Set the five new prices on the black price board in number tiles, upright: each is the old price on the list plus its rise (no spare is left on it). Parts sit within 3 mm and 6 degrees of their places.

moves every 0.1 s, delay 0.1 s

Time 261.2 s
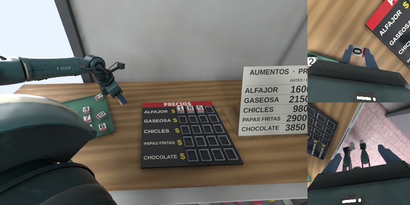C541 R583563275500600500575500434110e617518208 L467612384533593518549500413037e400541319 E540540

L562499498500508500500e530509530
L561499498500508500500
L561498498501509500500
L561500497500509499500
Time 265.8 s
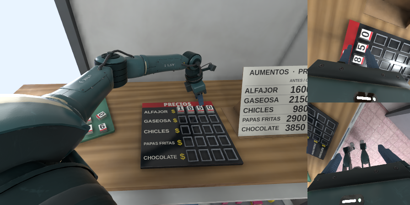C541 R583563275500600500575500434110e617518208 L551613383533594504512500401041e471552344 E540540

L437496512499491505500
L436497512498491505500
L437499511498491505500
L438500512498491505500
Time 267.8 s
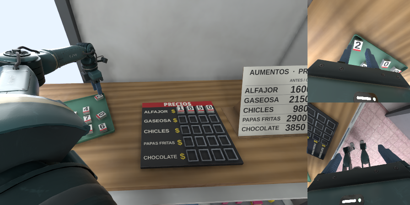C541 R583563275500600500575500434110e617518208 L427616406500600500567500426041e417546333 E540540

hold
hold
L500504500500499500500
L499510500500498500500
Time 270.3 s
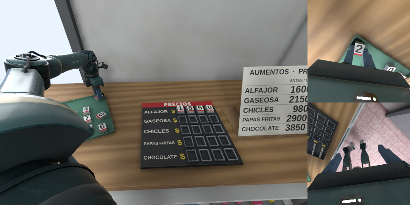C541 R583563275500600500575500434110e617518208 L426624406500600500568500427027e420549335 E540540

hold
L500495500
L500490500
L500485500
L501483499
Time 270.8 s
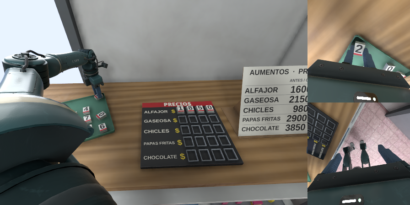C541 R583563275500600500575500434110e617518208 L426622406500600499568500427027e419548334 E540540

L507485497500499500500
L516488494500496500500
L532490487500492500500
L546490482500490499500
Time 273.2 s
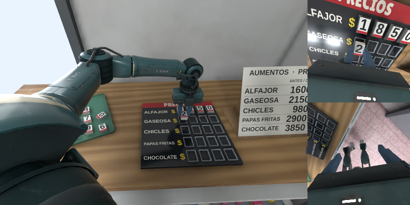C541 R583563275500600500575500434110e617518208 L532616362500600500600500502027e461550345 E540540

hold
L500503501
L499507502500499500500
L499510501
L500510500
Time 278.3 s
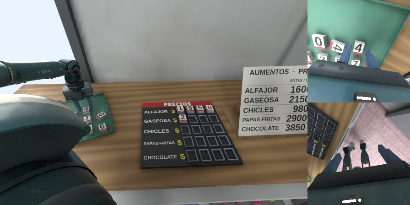C541 R583563275500600500575500434110e617518208 L418623380500600500594500534042e396541314 E540540

L500504500
hold
hold
L500500500500499500460
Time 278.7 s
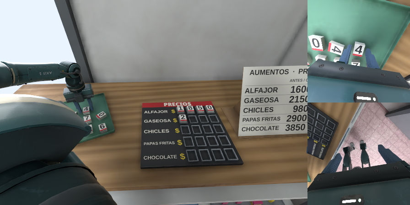C541 R583563275500600500575500434110e617518208 L418625380500600500594500534042e397541314 E540540

L500500500500499500460
L500500500500500500461
hold
hold
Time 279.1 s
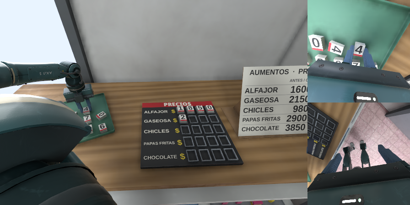C541 R583563275500600500575500434110e617518208 L418625380500600500594500534027e397541314 E540540

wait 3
L500495500
L500490500
L500486500
L501484500
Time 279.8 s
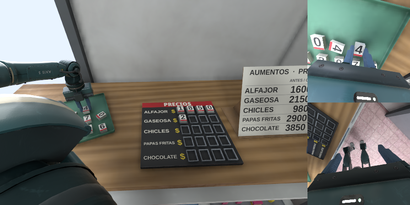C541 R583563275500600500575500434110e617518208 L419623380500600500594500534027e396541314 E540540

L507485499500501500500
L518489498
L534491496500502500500
L549491494500504500500
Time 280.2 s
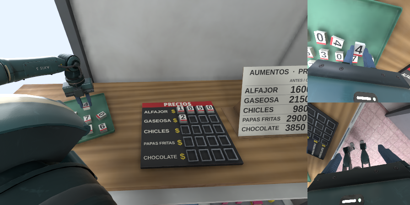C541 R583563275500600500575500434110e617518208 L422617379500600500594500533027e395541313 E540540

L557492493499505500500
L561493492499504499500
L563495492500504499500
L562497492500505500500
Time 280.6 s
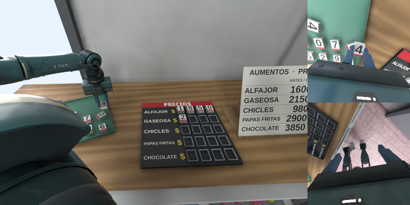C541 R583563275500600500575500434110e617518208 L446613376500600500596500528027e401542319 E540540

L562498492500505500500
L562499492500504499500e532504528
L562499492500504499500e536501527
L562498493500505500500e539503525
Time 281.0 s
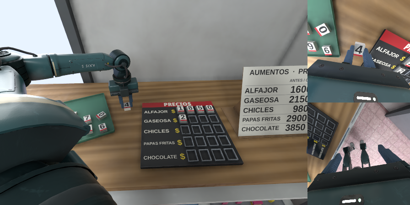C541 R583563275500600500575500434110e617518208 L473613372500600500598500521027e413544330 E540540

L562499492500505500500e544505524
L562500492500505499500e546504521
L561500492500504499500
L561500492500504500500
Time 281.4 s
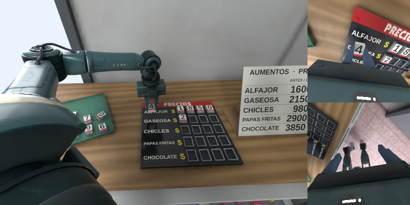C541 R583563275500600500575500434110e617518208 L500612369500600500599500513027e432545341 E540540

L562503492500505500500
L562505492500505499500
L556506493500504499500
L549507494500503499500
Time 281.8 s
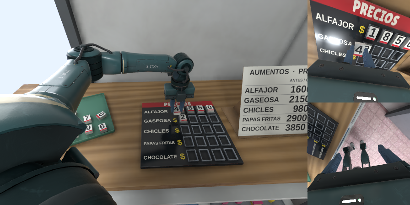C541 R583563275500600500575500434110e617518208 L527613365500600500600500507027e456548345 E540540

L535508496501503500500
L521508497501502500500
L509505499
hold
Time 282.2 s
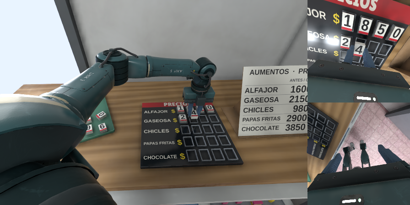C541 R583563275500600500575500434110e617518208 L544616363500600500600500503027e472550344 E540540

hold
hold
hold
L499504501
L498507502
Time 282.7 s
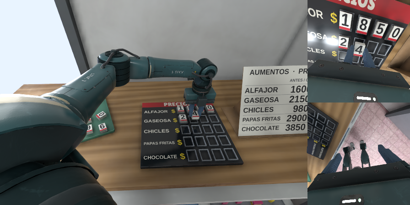C541 R583563275500600500575500434110e617518208 L544617363500600500600500503027e473550344 E540540

L498509502
L499509501
L500509500
L501508500
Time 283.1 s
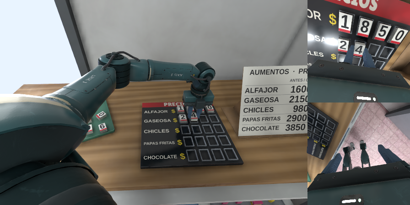C541 R583563275500600500575500434110e617518208 L544621363500600500600500503027e473552343 E540540

L500507500
L499506500
L500504500
hold
hold
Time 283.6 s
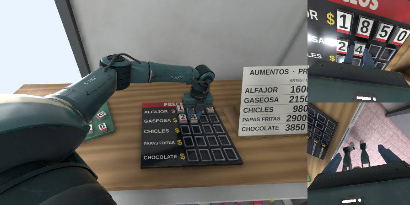C541 R583563275500600501575500434110e617518208 L544623364500600501600500503027e473553343 E540540

L500502500499500500510
L499501500499500500509
hold
L500498500
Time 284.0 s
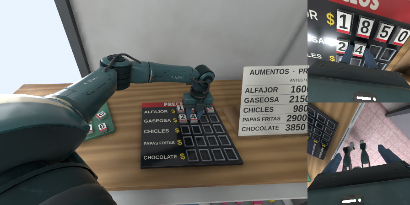C541 R583563275500600500575500434110e617518208 L543623363500600500600500503036e473553343 E540540

L500494500
L500490500
L500486500
L499483500
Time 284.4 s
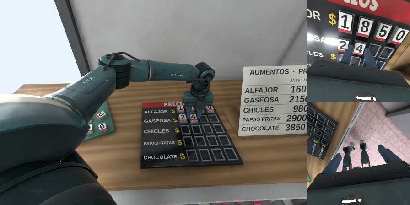C541 R583563275500600500575500434110e617518208 L543620363500600500600500503036e473552343 E540540

L492485500500499500500
L482489500500498500506
L464491501500496500500
L448491501500495500500e449491502
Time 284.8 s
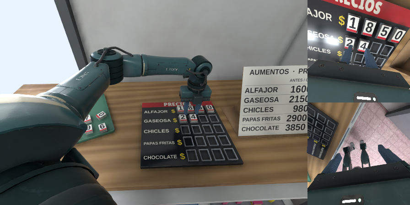C541 R583563275500600500575500434110e617518208 L538614363500600500600500505041e468549344 E540540

L439492500500494500500e439491497
L435494500500493500500e439492492
L434497500500493500500
L434499500499493500500
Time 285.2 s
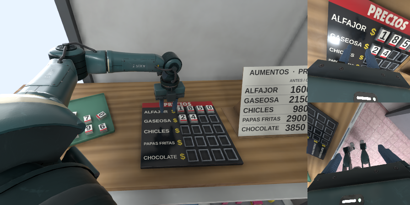C541 R583563275500600500575500434110e617518208 L511611364501600501599499514042e443546344 E540540

L433501501499493501500
L434501501500493501500
L434500500500493501500
L434500500500493501500
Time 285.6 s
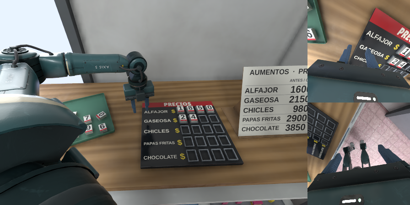C541 R583563275500600500575500434110e617518208 L482611364501600501597499525042e418544334 E540540

L434500501500493500500
L434501501499493500500
L434503500499493501500
L435506500500493501500e474496466
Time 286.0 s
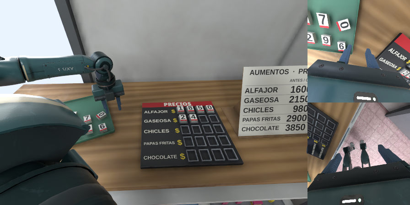C541 R583563275500600500575500434110e617518208 L453611365501600500594499535042e400541318 E540540

L440508500500494501500
L448509501500495500500
L462509501500496500500
L477508500
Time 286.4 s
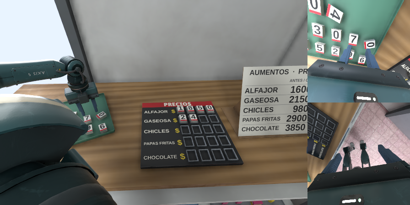C541 R583563275500600500575500434110e617518208 L428615365501600500590499543042e391540305 E540540

L490506500500499501500
L498502500
hold
hold
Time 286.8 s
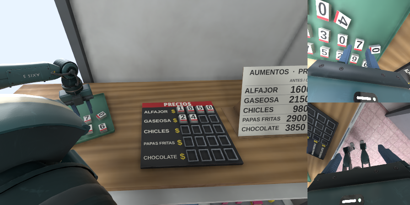C541 R583563275500600500575500434110e617518208 L424616365500600500590500545042e389539303 E540540

L500505500
L500510500500499500500
L500514500
L500515500
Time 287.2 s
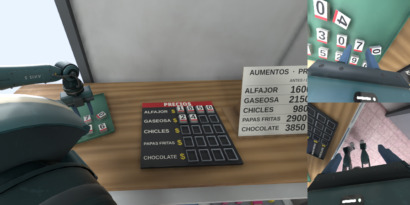C541 R583563275500600500575500434110e617518208 L425619365500600500589500545042e390539304 E540540

L500513500
L501509500
L501506500
L500504500
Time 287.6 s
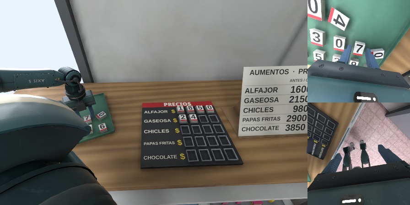C541 R583563275500600500575500434110e617518208 L425624365500600500589500545042e391539305 E540540

hold
hold
L500500500500500500460
L500500500500500500460
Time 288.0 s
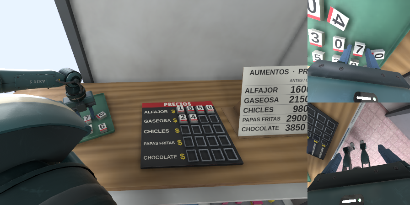C541 R583563275500600500575500434110e617518208 L425625365500600500589500545041e391539306 E540540

L500500500500500500464
hold
hold
hold
L500495500
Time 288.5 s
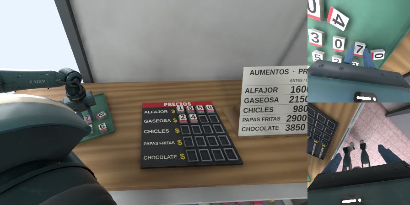C541 R583563275500600500575500434110e617518208 L425625365500600500589500545027e391539306 E540540

L500490500
L500486500
L501484500e497503495
L508485500
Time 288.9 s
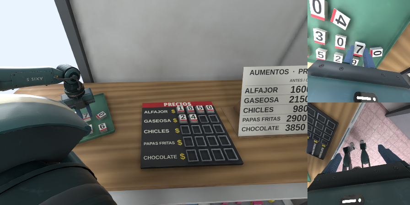C541 R583563275500600500575500434110e617518208 L425620365500600500589500545027e390539305 E540540

L518489500500501500500
L535491500500504500500
L550492500500505500500
L560492500500506500500
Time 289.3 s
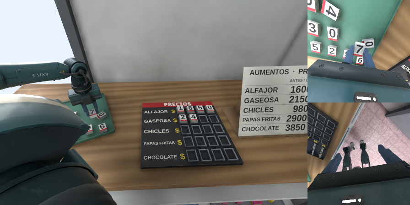C541 R583563275500600500575500434110e617518208 L436615365500600501591500542027e391540306 E540540

L564493500499506500500
L565495499499506499500
L565497499500507499500
L564498500500507499500
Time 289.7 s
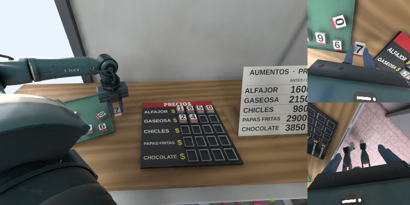C541 R583563275500600500575500434110e617518208 L464613364500600500594500533027e402542321 E540540

L565498500500506500500e543505535
L565499500500506500500e547503532
L565499500501506499500e550503528
L564499499500506499500e553503524
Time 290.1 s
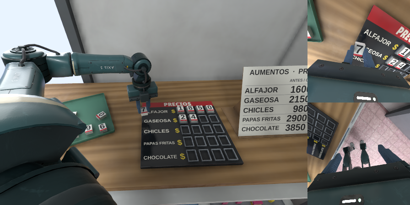C541 R583563275500600500575500434110e617518208 L492612364500600500597500524027e421545336 E540540

L564499499500506499500
L564500500500507500500
L564501500501507500500
L564503499501506499500
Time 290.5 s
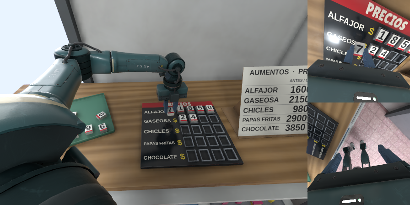C541 R583563275500600500575500434110e617518208 L521612364500600499599500514027e446546344 E540540

L563505499500506499500
L559506500500506499500
L551507500501505500500
L536508500501503500500
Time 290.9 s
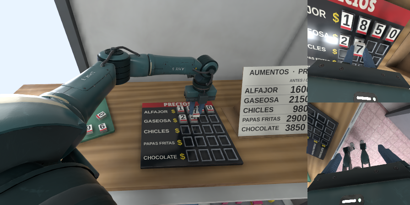C541 R583563275500600500575500434110e617518208 L547614363500600499600500505027e473549344 E540540

L522508501501502499500
L509506502
L502502501
hold
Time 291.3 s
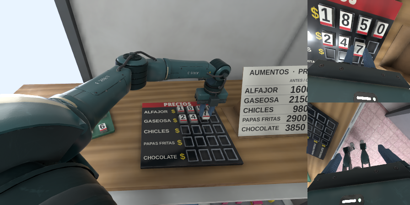C541 R583563275500600500575500434110e617518208 L556617363501600500600499503027e485551340 E540540

hold
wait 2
L500503501
L499507502
L499509501
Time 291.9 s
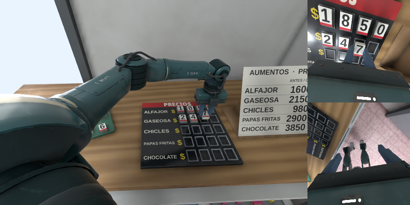C541 R583563275500600500575500434110e617518208 L556618364501600500600499503027e485551340 E540540

L500509500
L500509500
L500508500
L500507500
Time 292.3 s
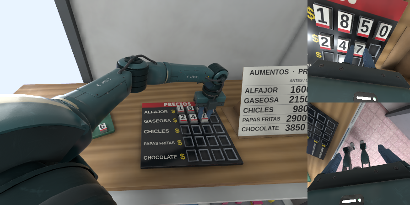C541 R583563275500600500575500434110e617518208 L555622364501600500600499503027e486553340 E540540

L500507500
hold
hold
hold
L500502500499500500510
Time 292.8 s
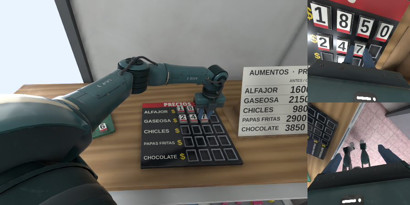C541 R583563275500600501575500434110e617518208 L556623364501600501600499503027e486554340 E540540

L500501500499500500509
L500499500500500500500
hold
L500494500
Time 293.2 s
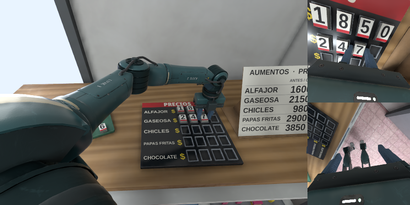C541 R583563275500600500575500434110e617518208 L555623364500600500600500503036e486554339 E540540

L500490500
L500485500
L499484500
L492487500501502500500
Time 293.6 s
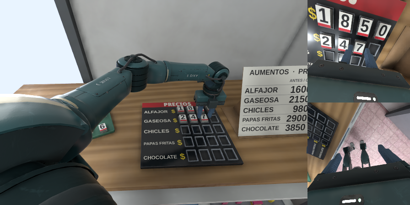C541 R583563275500600500575500434110e617518208 L555619364500600500600500503036e485552340 E540540

L482490500501504500514
L465492500502508500500
L450492499504511500500
L440493499505513500500
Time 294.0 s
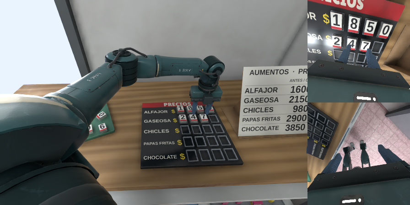C541 R583563275500600500575500434110e617518208 L547614364501600502600500496050e475549343 E540540

L437493498505515500500
L436495498505515499500e432491494
L435497499504515499500e432493487
L435499498504515499500e433495480
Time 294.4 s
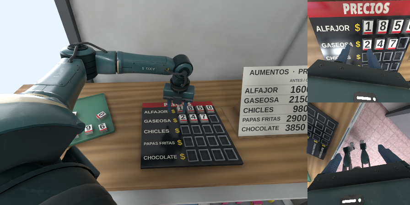C541 R583563275500600500575500434110e617518208 L520611363503599510597499475050e446546344 E540540

L436499498505515499500
L436500498505515499500
L437500498504514499500
L437500499504514498500
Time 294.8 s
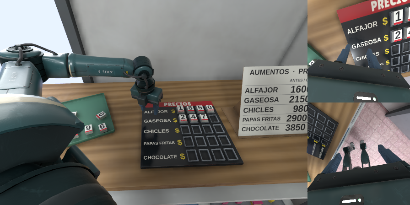C541 R583563275500600500575500434110e617518208 L492611362509598516589500454050e417544333 E540540

L437500499504515498500
L436500498504515498500
L436500497504515498500e464495445
L437501497503515498500e472498447
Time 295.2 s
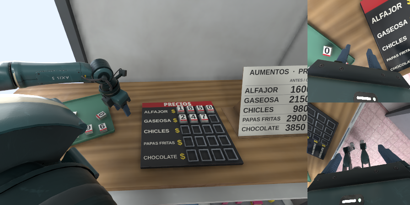C541 R583563275500600500575500434110e617518208 L464610362516597519576500435050e395541311 E540540

L437502498503515497500
L436504498503515497500
L437506497503515497500e490503464
L443507497503514497500e493507471
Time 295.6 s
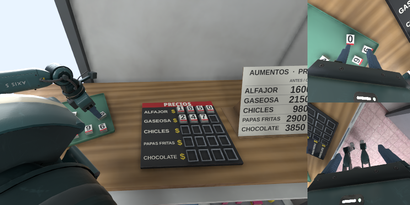C541 R583563275500600500575500434110e617518208 L436611361526595519560500420050e384540290 E540540

L450507497502512497500e497509482
L464507498501509498500e498506489
L479507499501506499500e500506497
L490505500
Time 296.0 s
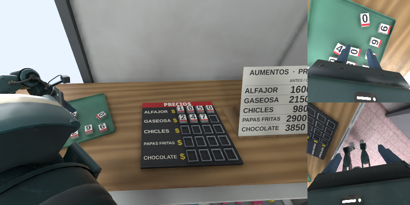C541 R583563275500600501575500434110e617518208 L415614360534593516545499411050e382543281 E540540

hold
hold
hold
hold
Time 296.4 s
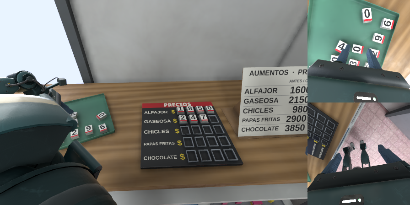C541 R583564275500600500575500434110e617518208 L413616360534592516543500410050e382545280 E540540

hold
L501505500
L501510500
L501514500
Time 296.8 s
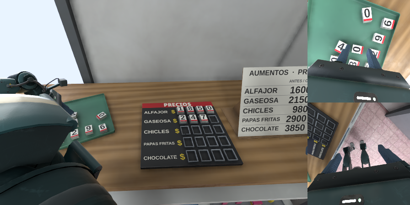C541 R583563275500600500575500434110e617518208 L413618360534593516543500410050e382545281 E540540

L501515500
L500513500
L500510500
L500506500
